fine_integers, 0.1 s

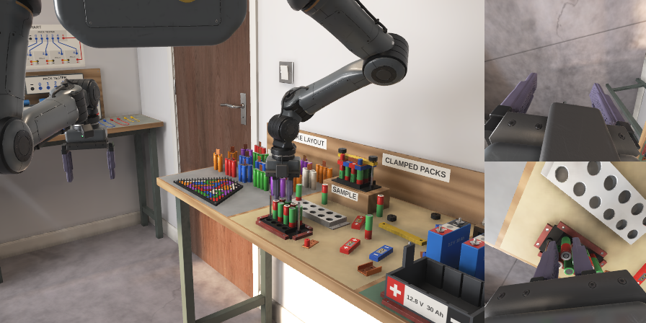R 283 -329 66, 0 0 -100, -35 -94 0, 26. L 261 187 184, 0 0 -100, 0 -100 0, 94. Base. Camera -907 2 523, 95 -17 -27, -18 -98 -2
28280,-32940,6578,-30905,5643,2,2627,26098,18650,18409,-31416,2,-2,9400,0,0,0

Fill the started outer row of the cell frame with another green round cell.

28280,-32939,6678,-30905,5645,2,3191,26066,18670,18454,-31416,1,-1,9400,5,1,1
